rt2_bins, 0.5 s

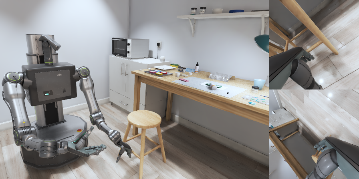R 796 13 569, 3 92 39, 30 37 -88, 114, tips 18 -13 147, 26 125 148, 5 124 149, -15 125 145, -33 123 122. L 619 342 150, 0 -14 -99, 1 -99 14, 114, tips 18 13 147, 25 -119 150, 5 -125 149, -15 -125 145, -33 -119 124. Camera 1541 -385 1135, -71 63 -31, 65 76 4

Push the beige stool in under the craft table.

0 128 125 128 128 128 128 0 128 128 128 128 128 128 128 128 128 128 128 128 128 128 128 129 165 129 128 128 128 0 128 128 128 128 128 128 128 126 128 128 128 128 128 128 128
